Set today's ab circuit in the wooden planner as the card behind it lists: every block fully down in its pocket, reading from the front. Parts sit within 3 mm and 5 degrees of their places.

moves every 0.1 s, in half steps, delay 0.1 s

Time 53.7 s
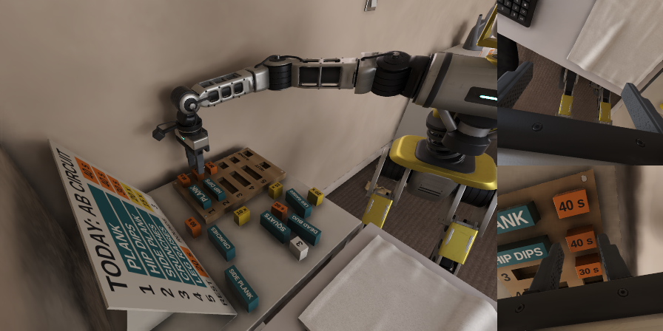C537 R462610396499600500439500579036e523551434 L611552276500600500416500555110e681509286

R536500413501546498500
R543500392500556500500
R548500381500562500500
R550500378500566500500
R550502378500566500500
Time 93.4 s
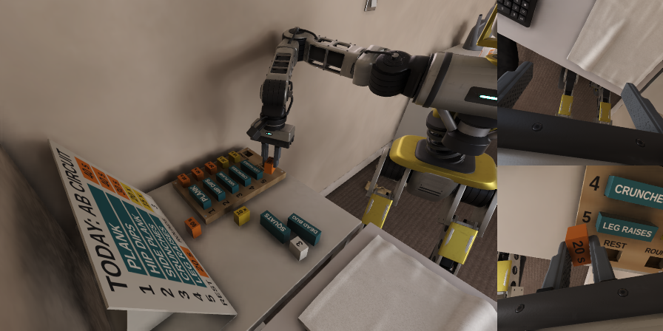C537 R518605397500600500404500527023e541535464 L611552276500600500416500555110e681510286

R492502553500410500500
R492506553500410500500
R493520550500414500500
R494534543500424500500
R494534533502446501500
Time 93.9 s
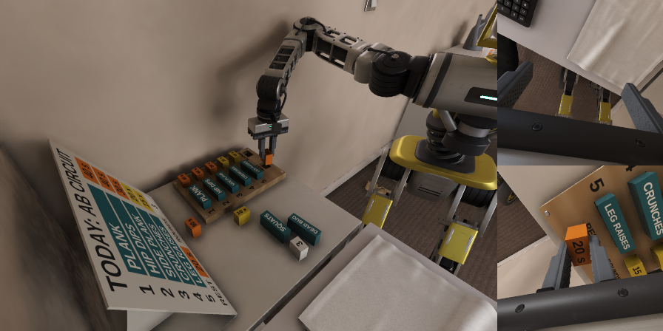C537 R516610411500600500414500449023e549530470 L611552276500600500416500555110e681510286

R497524521502466501500
R500512509500484500500
hold
R500500500500498500500
hold
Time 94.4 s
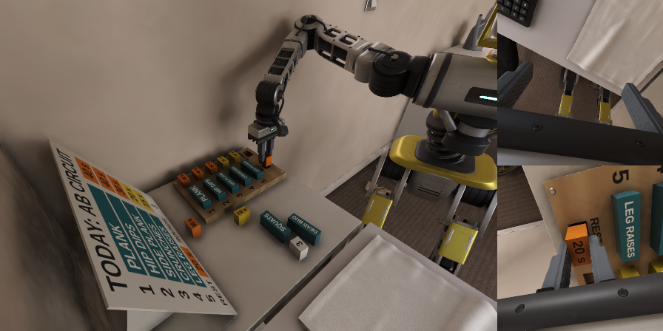C537 R516613414500600500423500436023e550529470 L611552276500600500416500555110e681510286

hold
hold
R500504500e502508505
R499508502
R497510501
R500510500
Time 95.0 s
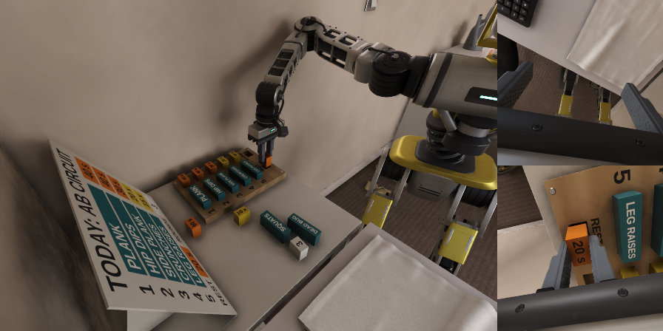C537 R515614414499600500424500436023e550531470 L611552276500600500416500555110e681510286

R500510500
R500512500
R500514500
R500512500
R500510500
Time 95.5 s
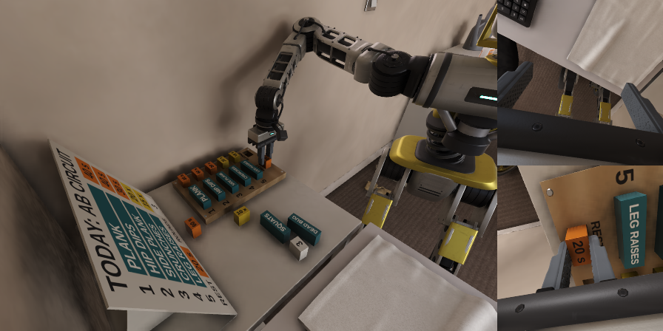C537 R515617414500600500423500436023e548531470 L611552276500600500416500555110e681510286

R500506500
hold
R500502500
hold
R500502500500500500510
R500502500500500500509
hold
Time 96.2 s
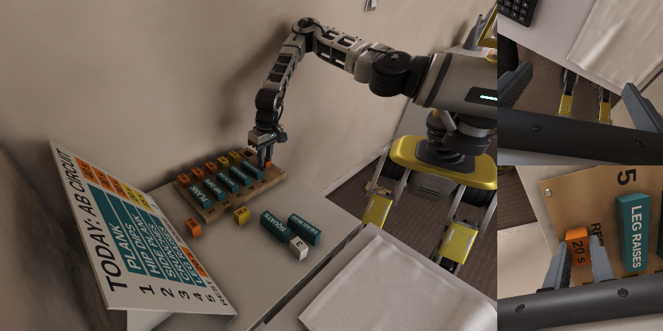C537 R515618414500600500423500436033e548531469 L611552276500600500416500555110e681510286

R500500500
hold
R500490500
R500476500
R502466496
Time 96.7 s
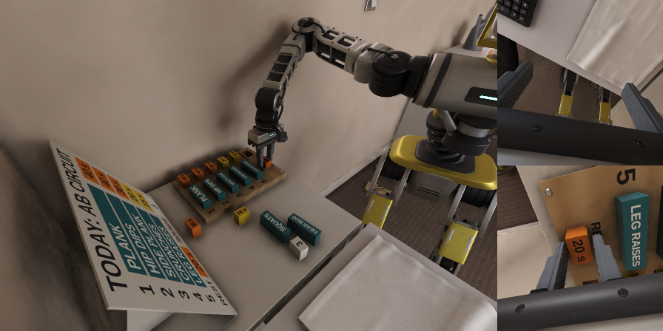C537 R515616414500600500423500436032e549531470 L611552276500600500416500555110e681510286

R502462490500500500504
R506472467500502500500
R511488439
R517498411501504498500
R520502391
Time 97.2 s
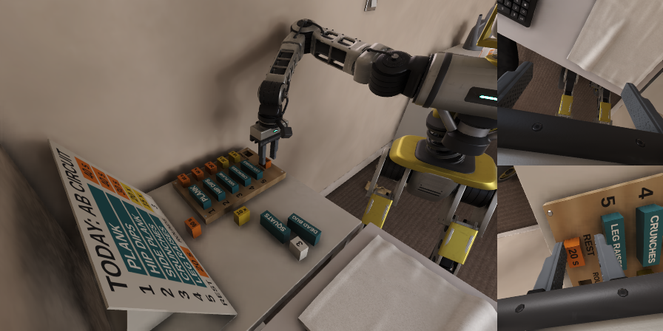C537 R518610401500600500422500437036e543534465 L611552276500600500416500555110e681510286

R523502379500504500500
R522500376500506500500
R523500374498506499500
R524500375498504499500
R524500377499504502500e461548385
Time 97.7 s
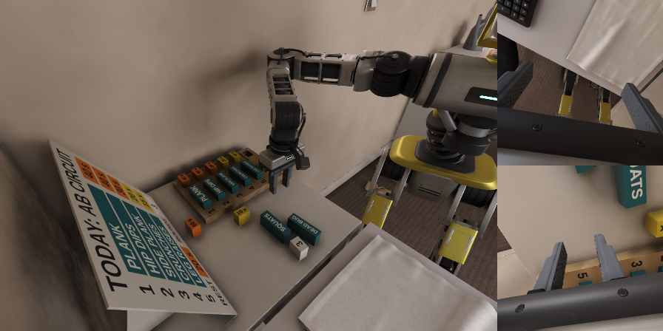C537 R524610367501600500419501441036e525552439 L611552276500600500416500555110e681510286

R524500377499504502500
R522504381500504500500
R522510392498504499500
R517514418
R510516448500502500500
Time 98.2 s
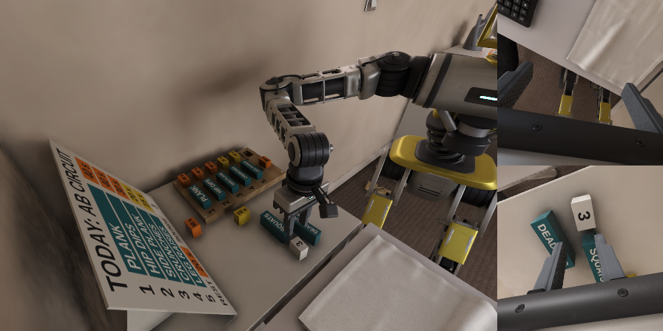C537 R530612337500600500417500444036e522560408 L611552276500600500416500555110e681510286

R505512474
R502504490
R501500498497500501500
hold
hold
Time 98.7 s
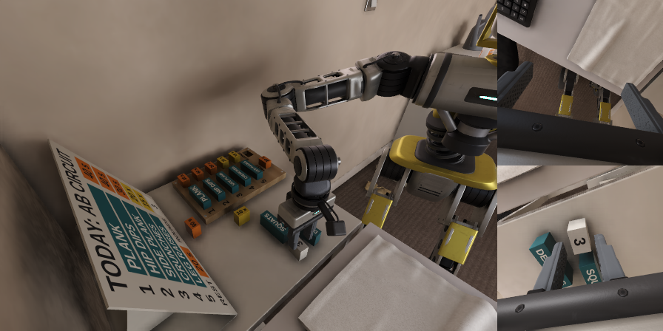C537 R531613333500600500417500445036e522561405 L611552276500600500416500555110e681510286

R499508502
R501518503
R501524503
R500526500
R500524500
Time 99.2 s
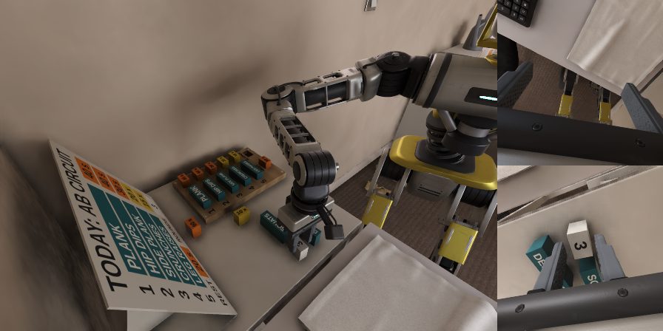C537 R531618334500600500417500445036e522563405 L611552276500600500416500555110e681510286

R500516500500500500464
R500508500
hold
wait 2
R500494500
R500480500
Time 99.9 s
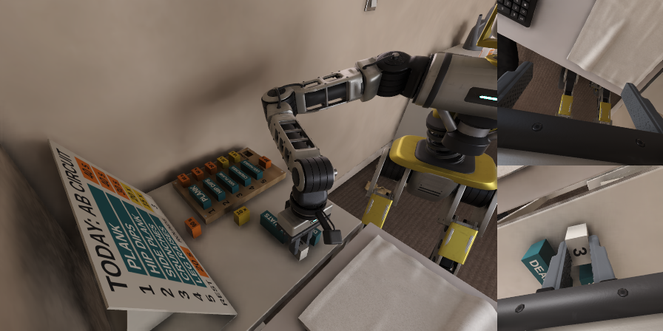C537 R531620334500600500417500444023e523564405 L611552276500600500416500555110e681510286

R498454505
R495434517
R487438545
R477458573500498500500
R470478598500496500500
